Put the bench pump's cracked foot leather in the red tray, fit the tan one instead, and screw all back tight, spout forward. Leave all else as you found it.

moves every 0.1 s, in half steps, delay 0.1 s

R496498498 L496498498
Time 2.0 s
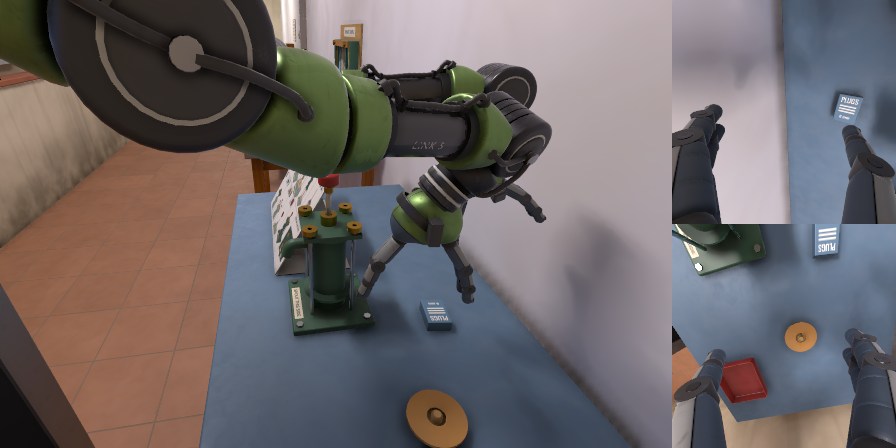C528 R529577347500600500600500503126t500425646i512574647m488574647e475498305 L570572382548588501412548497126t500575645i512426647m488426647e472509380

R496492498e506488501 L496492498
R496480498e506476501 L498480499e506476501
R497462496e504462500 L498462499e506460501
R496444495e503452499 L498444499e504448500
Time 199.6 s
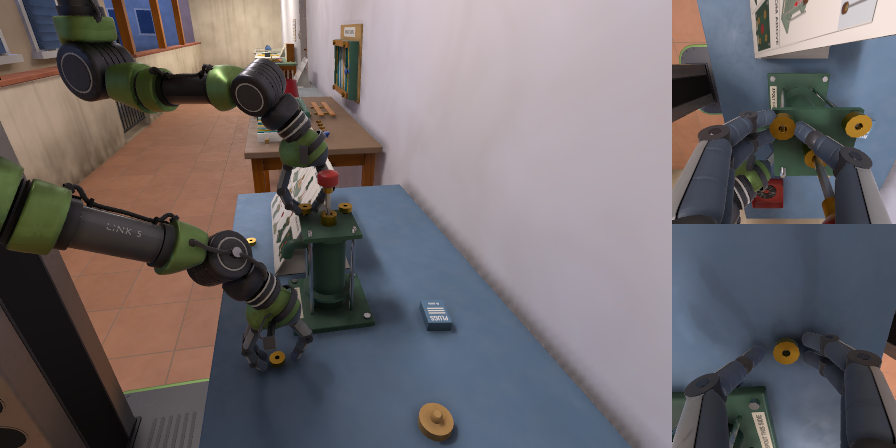C528 R475626358500600500402500482039t500471645i512527647m488527647e403514318 L485573407500600500600500510018t500518644i512483645m488484645e385514431

Rt500503499i500497499m500497499 L498478502t500502500i500498500m500498500
Rt500513495i500490496m500489496 L492464498500494500500t500503500i500498500m500498500
Rt500523489i500482492m500481492 L464466486500466500500t500504500i500497500m500497500
Rt500530484i500476489m500475489 L434480472500434500500t500512500i500488500m500487500
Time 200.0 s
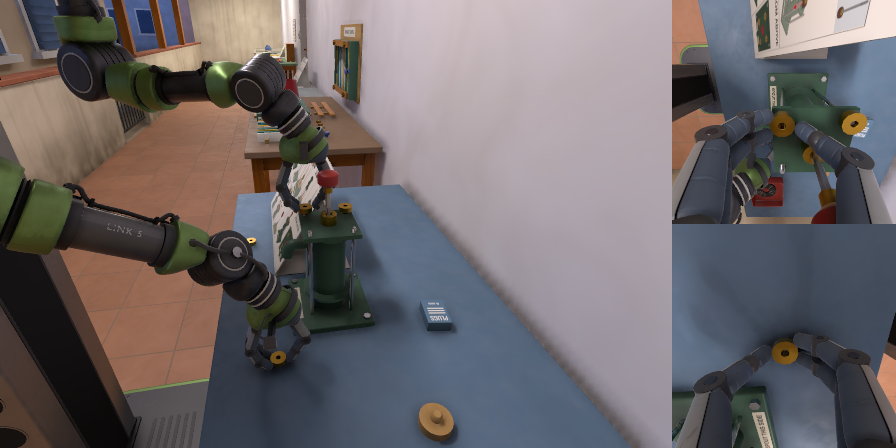C528 R475626358500600500402500482020t500481644i512517646m488518646e403514318 L485569407500600500599500512024t500522645i512480646m488481645e384514431

Ri500476489m500474488 L410492461500408500500t500520501i500480501m500479501
R498494500t500525487i500477490m500476489 L409498458500402498500t500518501i500481501m500481501
R498474500t500519492i500481493m500480492 L431512469502426498500m500487500
R500456500t500518493i500482493m500481493 L464526486502456498500t500505500m500494500
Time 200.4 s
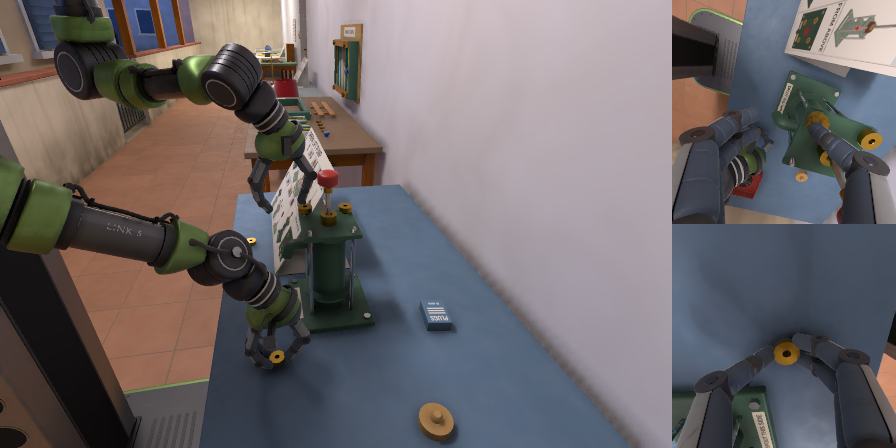C528 R475626358500600500402500482018t500483643i512517646m488518646e403514318 L473568402500600499587500550059t500539646i512463647m488463647e382514433

R500458500 L501528513
R498472500 L528522530
L543512529
L545508518
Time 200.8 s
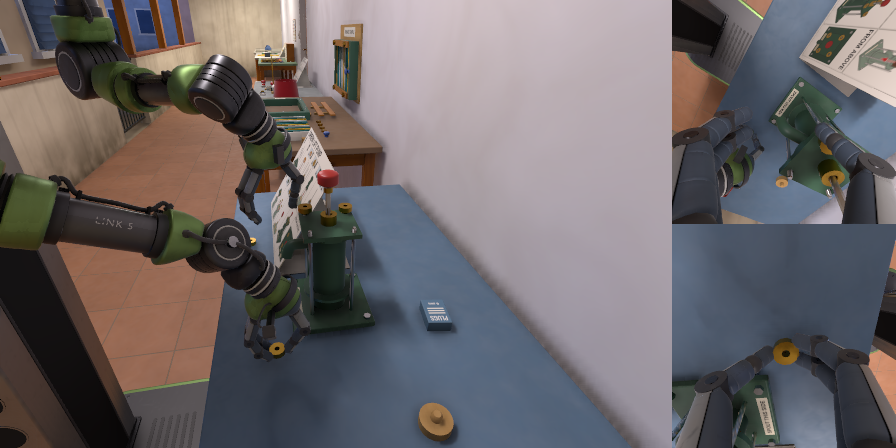C528 R475620358500600500402500482018t500482643i512517646m488518646e400513316 L472572402500600501576499565068t500542646i512458647m488458647e383514433

L546504497t500503500
R500500500 L541502480t500503500
L532500464t500502500
L517498457t500498500
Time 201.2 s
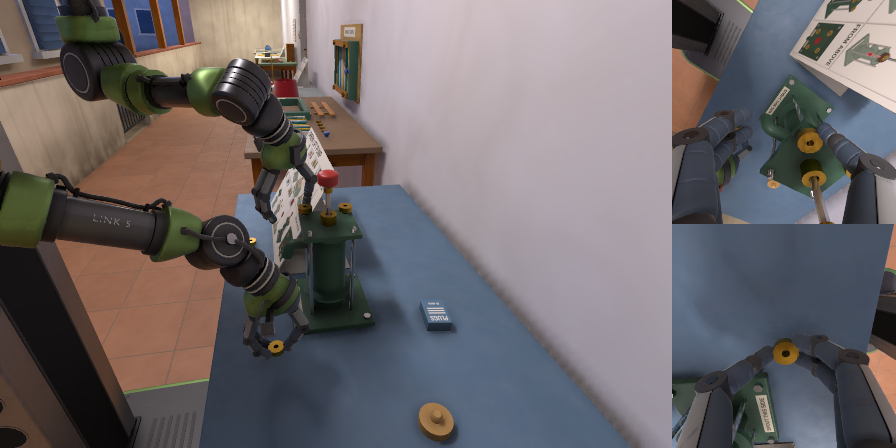C528 R475619358500600500402500482018t500482643i512517646m488518646e400513316 L477573404500600501575499566072t500547645i512458647m488458647e387514430

L499498455
L481496455t500493500
L457492460t500492500
L436490472t500489500
